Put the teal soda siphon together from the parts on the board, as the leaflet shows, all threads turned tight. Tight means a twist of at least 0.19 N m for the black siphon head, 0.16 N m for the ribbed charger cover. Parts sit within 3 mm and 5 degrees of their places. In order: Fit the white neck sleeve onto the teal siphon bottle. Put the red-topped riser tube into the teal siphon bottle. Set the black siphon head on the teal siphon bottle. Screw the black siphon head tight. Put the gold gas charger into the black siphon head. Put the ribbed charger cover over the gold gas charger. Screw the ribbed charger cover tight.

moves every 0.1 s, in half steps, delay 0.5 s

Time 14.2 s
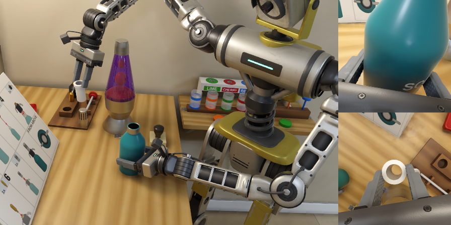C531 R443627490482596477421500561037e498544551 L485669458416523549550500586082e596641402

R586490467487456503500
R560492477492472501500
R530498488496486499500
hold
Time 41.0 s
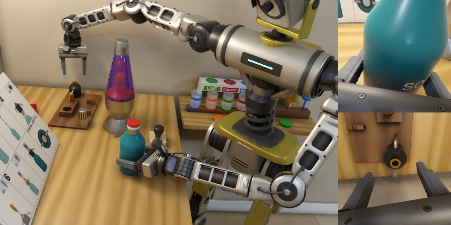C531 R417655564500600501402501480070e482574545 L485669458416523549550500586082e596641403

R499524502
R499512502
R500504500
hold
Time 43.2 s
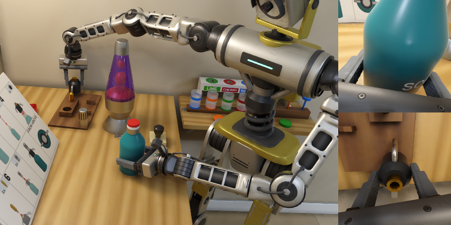C531 R417665564499600501402500480051e481585544 L485669458416523549550500586082e596641403

R513458379500494500500
R515456381498494499500
R519456382498494499500
R524458382498494499500
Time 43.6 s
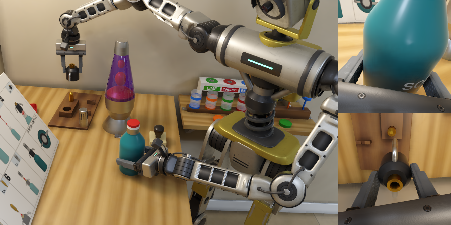C531 R418645551500600502402500478051e483560543 L485669458416523549550500586082e596641403

R535462384500492500500
R547466389500492500500
R560468394497494500500
R572472399497494500500
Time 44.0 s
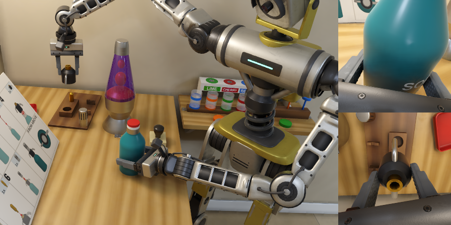C531 R422636526500600502403500474051e484547538 L485669458416523549550500586082e596641403

R583478408498492499500
R592484415e520468482
R602488426498494499500e516486505
R607490432498492499500e510498516
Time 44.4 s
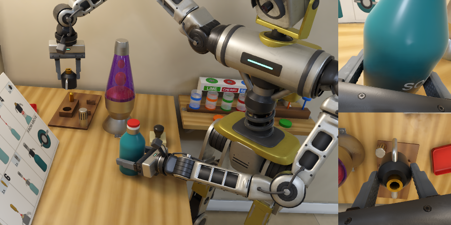C531 R430628501500600502405500469051e485538530 L485669458416523549550500586082e596641403

R610492438498494499500e501506514
R609494439500494500500e498502499
R607496442500494500500e493502486
R600496447498494499500e486504479
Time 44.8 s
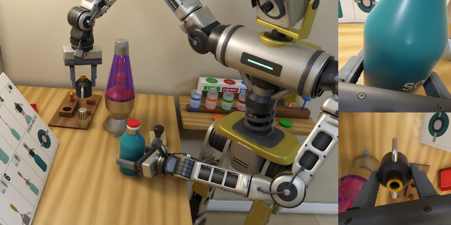C531 R449624482500600502406500465051e489529525 L485669458416523549550500586082e596641403

R577496460e484506482
R551498472498498499500e490502481
R525500485
hold
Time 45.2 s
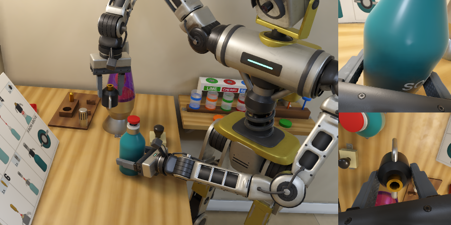C531 R472622469499600502409500459051e491528526 L485669458416523549550500586082e596641403

R501498498
hold
R501500498
R505506488e488510490
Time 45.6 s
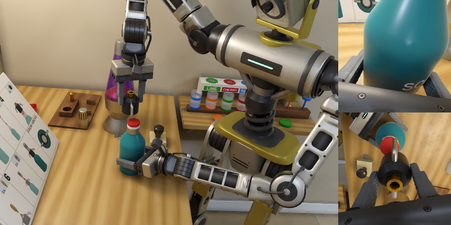C531 R487622461499600502410500457051e488528521 L485669458416523549550500586082e596641403

R511510478e478516479
R510514475e477514474
R509514479e482512475
R507516488e486514483
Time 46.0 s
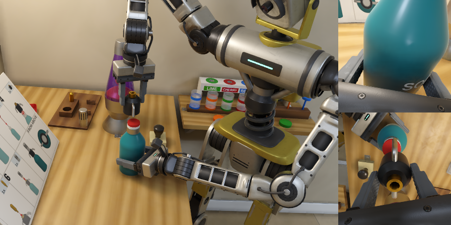C531 R488622461500600501410500457051e488528521 L485669458416523549550500586082e596641403

R504516495e486516491
R501516498e489512494
R500518500
R502522501
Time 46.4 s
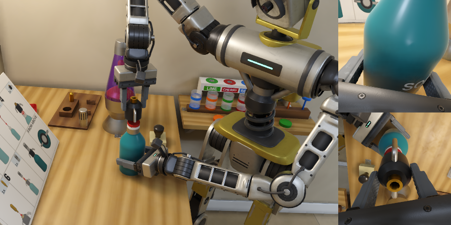C531 R489624456500600502410500457051e485530517 L485669458416523549550500586082e596641403

R502522501
R500514500
hold
hold
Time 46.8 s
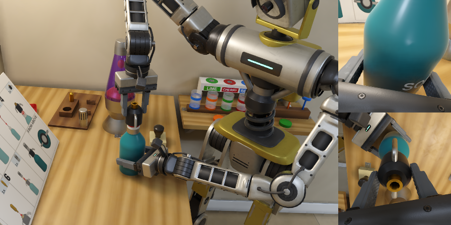C531 R490628455500600501410500457051e482533514 L485669458416523549550500586082e596641403

hold
R502500501
R502504501
R500508500
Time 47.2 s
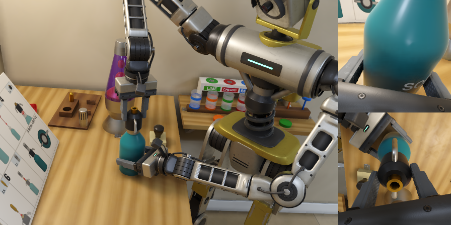C531 R490632455500600501410500457051e481534512 L485669458416523549550500586082e596641403

R500508500
R500508500
R500510500500500503500
R500500500500500500500 L500500500
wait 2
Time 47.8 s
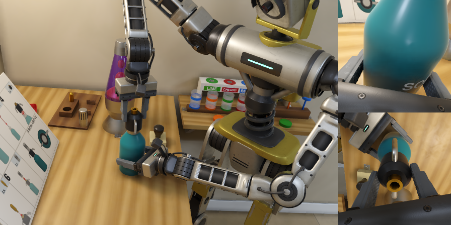C531 R490633455500600501410500457051e480534511 L485669458416523549550500586082e596641403

hold
R500498500
hold
R500498500500514500500
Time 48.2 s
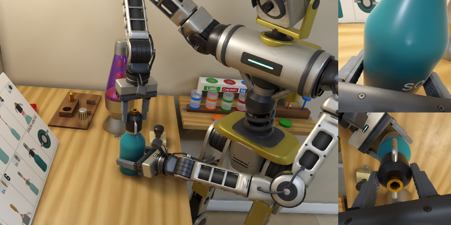C531 R490633455499600501410500457051e480534511 L485669458416523549550500587082e596641403

R500498500502558501500e495508503
R500498500502598501500
R500498500500614500500e497504503
R500498500499616502500e499502504
R500498500499616502500
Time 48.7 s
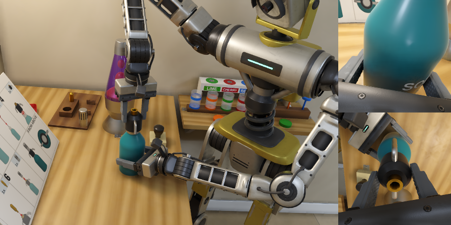C531 R490633455500600501410500457051e480534511 L485669458416523549550500586082e596641403

R500498500500618500500e502502504
R500498500500618500500e500502503
R500498500499616502500e500500503
R500498500499616502500e502500504
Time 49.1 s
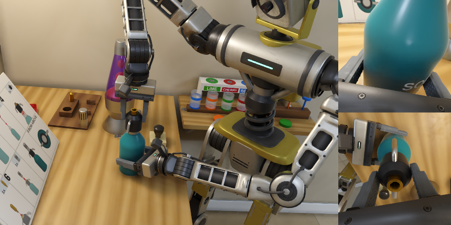C531 R490633455500600502401500516051e480535511 L485669458416523549550500586082e596641403

R502500501500618500500
R500500500500618500500e500500503
R500498500500616500500e500502503
R500498500500616500500
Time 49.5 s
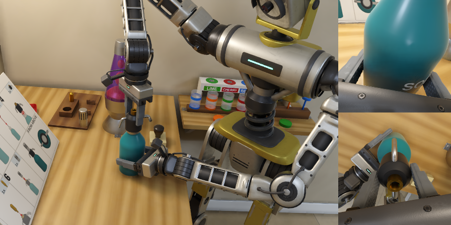C531 R490633455501600501448500586051e480535512 L485669458416523549550500586082e596641403

R500498500499604502500
R500498500499560502500
R500498500500520500500
hold
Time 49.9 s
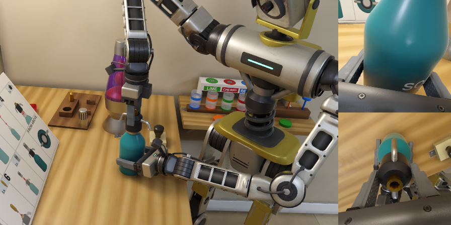C531 R490633455501600500532500595051e480534512 L485669458416523549550500586082e596641403

hold
R500500500499500502513
hold
hold
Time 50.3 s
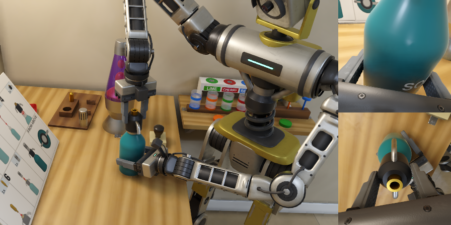C531 R490633455501600499585500553051e482531510 L485669458416523549550500586082e596641402

hold
R500496500502498501500
R500482500502496501500
R500472500500484500500
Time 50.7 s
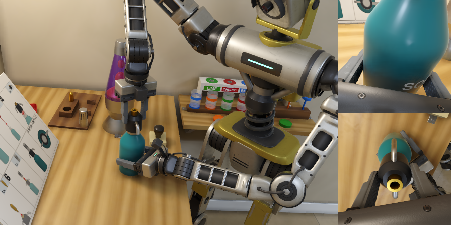C531 R490634455501600499585500552052e482531510 L485669458416523549550500586082e596641402

R500474500500458500500e497512529
R500484500500432500500
R500492500501414498500
R500498500503404500500
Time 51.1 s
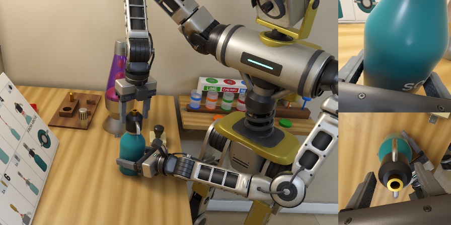C531 R490633455500600500585500553064e483531510 L485669458416523549550500586082e596641402

R500500500502400501500
R500500500500400500500
R500500500500400500500
R500502500500400500500
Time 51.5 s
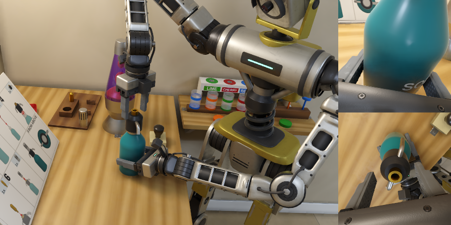C531 R490628455500600499560501580064e482532515 L485669458416523549550500586082e596641402

R501500498500400500500
R500500500500400500500
R500500500500400500500e491522508
R500500500500400500500
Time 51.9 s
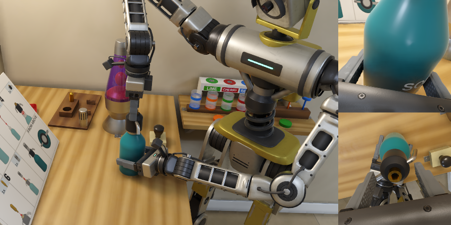C531 R490628455500600500491500600064e480537517 L485669458416523549550500586082e596641402

R500500500500400500500
R500504500500402500500
R500512500500410500500
R500526500500426500500
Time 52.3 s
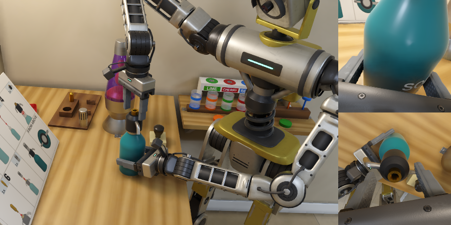C531 R490628455500600500426500567064e478540518 L485669458416523549550500586082e596641403

R500542500500456500500
R500546500500482500500
R500528500
R500508500500500500482
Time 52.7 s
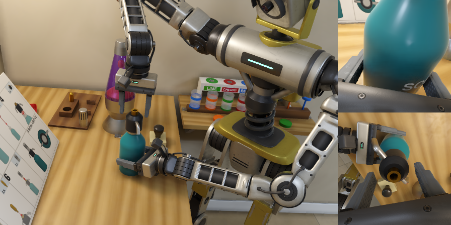C531 R490629455500600500400500501064e477544520 L485669458416523549550500586082e596641403

R500500500
hold
hold
R498500499499516502493
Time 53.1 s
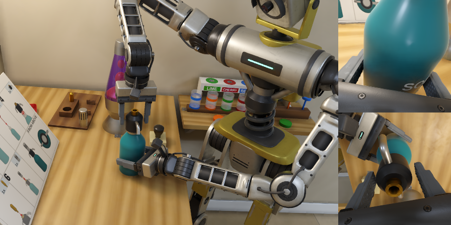C531 R490637455500600500404500473064e474547517 L485669458416523549550500586082e596641403

R498500499499556502504e500502500
R498500499499594502500
R498500499499610502500
R498500499499612502500
R498500499499612502500
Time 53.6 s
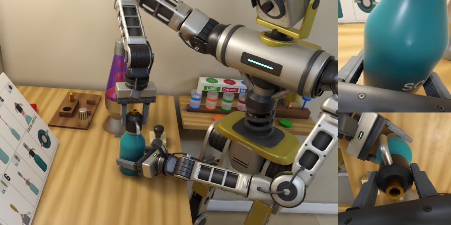C531 R490637455500600500404500473051e474547516 L485669458416523549550500586082e596641402

R498500499499612502500e503494497
R500500500499612502500
R500500500499612502500
R498500499500612500500
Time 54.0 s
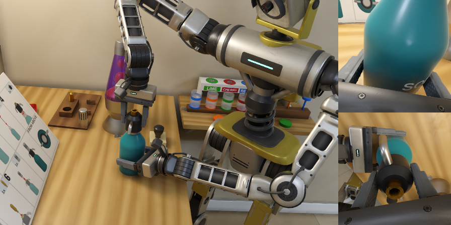C531 R490637455500600500405500531051e474546516 L485669458416523549550500586082e596641403

R498500499500612500500
R498500499499612502500e503492497
R500500500499612502500
R500500500497612500500
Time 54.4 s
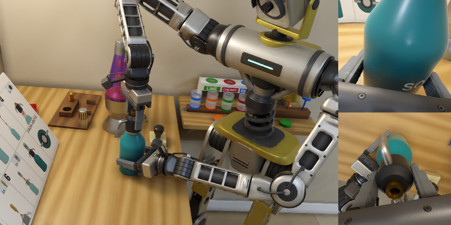C531 R490637455500600500459500591051e475544515 L485669458416523549550500586082e596641403

R498500499497598500500
R498500499499556502500
R497500500499518502500
hold
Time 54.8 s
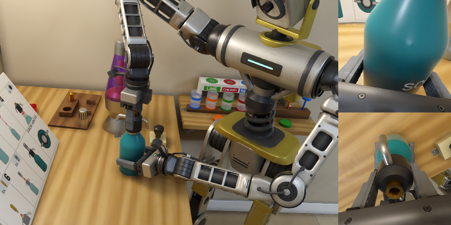C531 R490637455500600501539499592051e476542513 L485669458416523549550500586082e596641403

hold
R498500499499500502513
hold
hold
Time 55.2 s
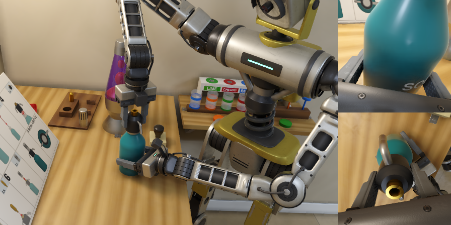C531 R490637455500600501587500549051e477540512 L485669458416523549550500586082e596641403

hold
R502492501
R500466500502494501500
R500450500500484503500
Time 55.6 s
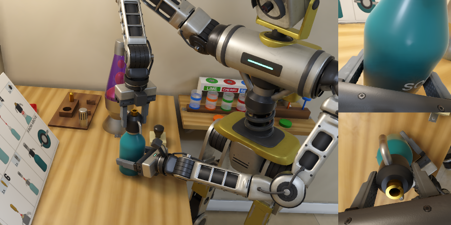C531 R490637455500600500588500548065e477540512 L485669458416523549550500586082e596641403

R500458500499458502500
R502478501500432500500
R500492500503412500500
R500498500503398500500e488522508
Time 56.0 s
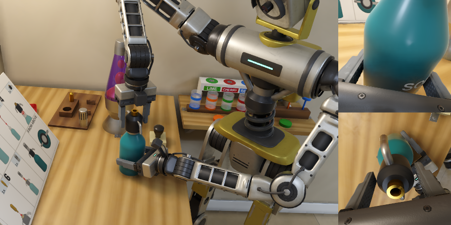C531 R490637455500600500588500548064e477540513 L485669458416523549550500586082e596641403

R500500500500394500500
R497502500500394500500
R500502500502394501500
R500500500502392501500
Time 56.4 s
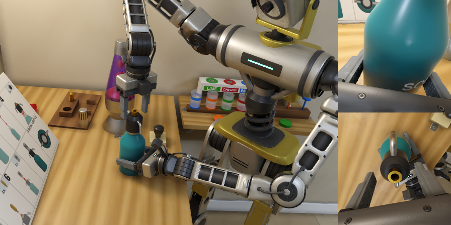C531 R490628455499600499570501572064e479539518 L485669458416523549550500586082e596641403

R500500500502392501500
R500500500503394500500e492518506
R500500500501394498500
R500500500500394500500
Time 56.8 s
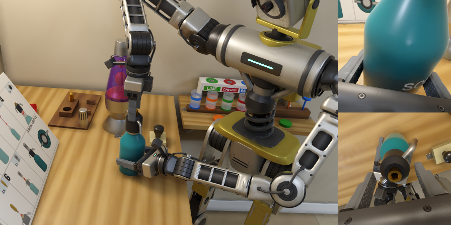C531 R490628455499600499501501600064e477543520 L485669458416523549550500586082e596641402

R500500500502394501500
R500504500502396501500
R500512500500406500500
R500526500500424500500
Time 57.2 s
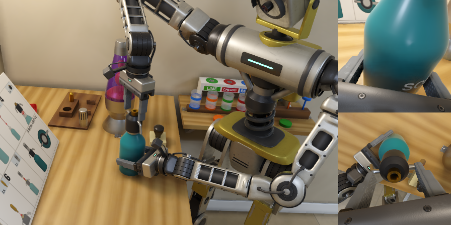C531 R490628455499600500429499571064e476546520 L485669458416523549550500586082e596641402

R500542500500456500500
R500546500500484500500
R500528500
R500508500500500500481
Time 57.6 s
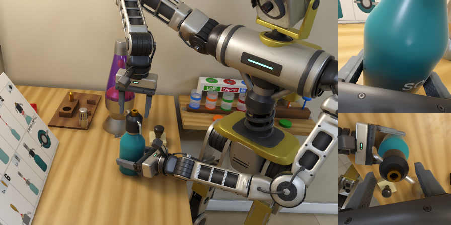C531 R490629455499600500400499500064e475548521 L485669458416523549550500586082e596641403

hold
hold
hold
R498500499500514500500e498506499
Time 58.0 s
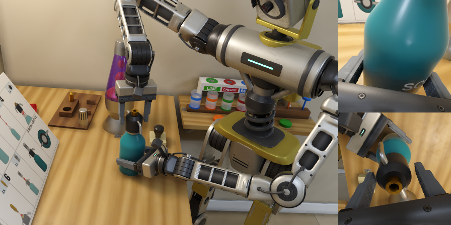C531 R490636455499600499407499464064e473550518 L485669458416523549550500586082e596641403

R498500499500556500494
R498500499499594502500
R498500499499610502500
R498500499497612500500e502498501
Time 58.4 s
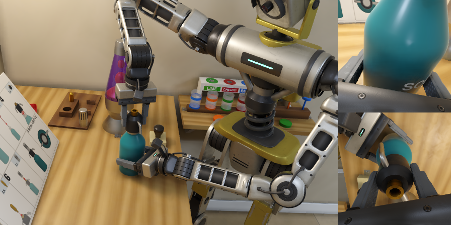C531 R490637455499600499407499464051e473550518 L485669458416523549550500586082e596641403

R498500499497612500500
R500500500497612500500
R498500499497612500500e501498498
R498500499498612499500
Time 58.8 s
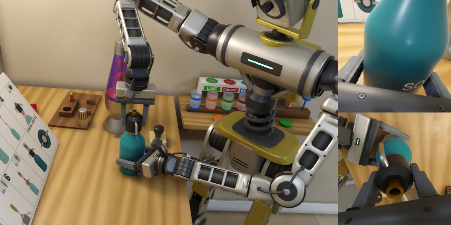C531 R490637455499600500400499501051e473550517 L485669458416523549550500586082e596641403

R498500499498612499500
R501500498497612500500
R500500497497612500500e502500501
R498500499497612500500
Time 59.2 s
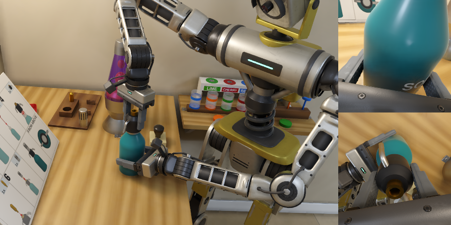C531 R490638455499600500433500574051e473549517 L485669458416523549550500586082e596641403

R498500499497614500500
R498500499496600502500
R498500499496556502500
R498500499499518502500
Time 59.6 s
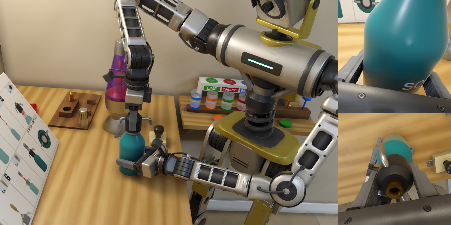C531 R490638455499600501510500600051e474547516 L485669458416523549550500586082e595641402

hold
hold
R498500499499500502513
hold
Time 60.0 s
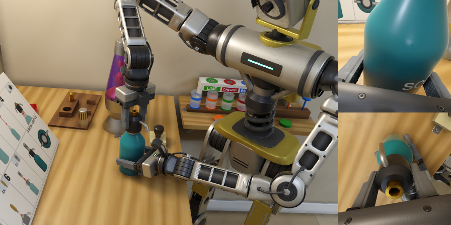C531 R490638455500600501578500562051e474546515 L485669458416523549550500586082e596641403

hold
hold
R500492503499498502500
R500466503499494502500
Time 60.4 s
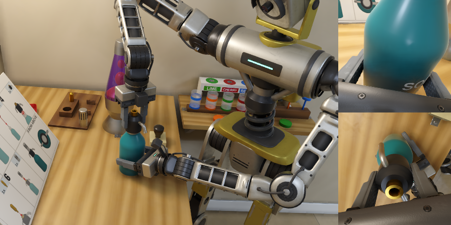C531 R490638455500600500583500556051e474546515 L485669458416523549550500586082e596641402

R502450501500484500500e510494526
R500458500502458501500e505500519
R500478500502432501500
R500492500503408500500
